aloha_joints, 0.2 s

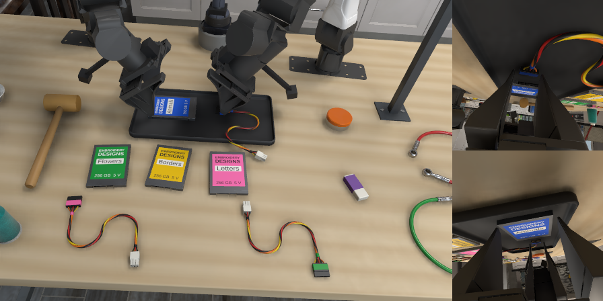R joints 28 3 127 35 57 -63, 298 -104 25, -7 59 -81, -99 -11 0, 75. L joints 39 1 131 22 63 -43, 281 58 22, 2 -60 -80, 100 4 0, 33. Camera 879 93 545, -67 -3 -75, -11 99 6
[0.675, 0.017, 2.283, 0.384, 1.095, -0.746, 0.44, 0.493, 0.045, 2.214, 0.619, 0.990, -1.105, 1.00]

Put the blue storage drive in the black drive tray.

[0.674, 0.039, 2.276, 0.382, 1.087, -0.760, 0.44, 0.493, 0.053, 2.230, 0.582, 0.990, -1.094, 1.00]
